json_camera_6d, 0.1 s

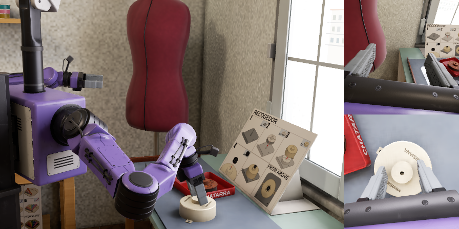R 85 260 1328, 28 91 32, 32 22 -92, 58. L -313 -144 1814, 98 6 18, 15 34 -93, 94. Base. Camera 1313, 2 -97 -22
{"right": {"position": [0.085, 0.260, 1.328], "rotation": [0.903, -0.362, 0.232, 0.325, 0.219, -0.920], "gripper": 0.058}, "left": {"position": [-0.313, -0.144, 1.814], "rotation": [0.111, -0.940, -0.322, 0.149, 0.336, -0.930], "gripper": 0.094}, "base": [0.000, 0.000, 0.000]}

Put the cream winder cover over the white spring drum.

{"right": {"position": [0.085, 0.260, 1.328], "rotation": [0.902, -0.363, 0.233, 0.325, 0.219, -0.920], "gripper": 0.018}, "left": {"position": [-0.313, -0.144, 1.814], "rotation": [0.111, -0.940, -0.322, 0.149, 0.336, -0.930], "gripper": 0.094}, "base": [0.000, 0.000, 0.000]}
